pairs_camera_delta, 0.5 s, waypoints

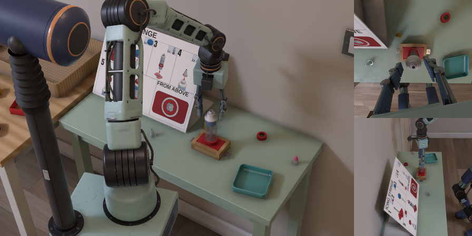R 108 -21 1882, 4 73 68, 95 18 -25, 58. Base. Camera 2191, -3 -74 -67

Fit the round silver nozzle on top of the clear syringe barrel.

position x=-36 y=-20 z=+25 rotation rx=-2.3 ry=-37.8 rz=-34.0 | base forward=+0 left=+0 turn_left=+0.0
